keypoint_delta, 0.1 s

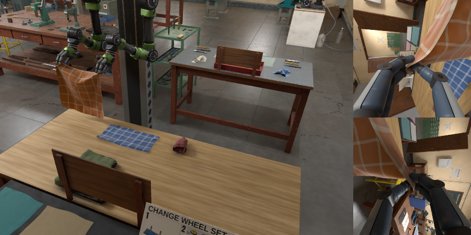R -732 661 1676, -34 36 -87, -13 -93 -34, 0, tips 0 -3 144, 12 2 147, -12 4 147. L -454 662 1565, -34 37 -87, 13 93 34, 0, tips 0 4 145, 12 -3 146, -12 -1 146. Base. Camera 1832, 2 53 85, 100 -3 0

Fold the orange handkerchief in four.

R501500504502504501500495498t500527482i500475486m500477486 L502500505t500473482i500521488m500523486 B500500500
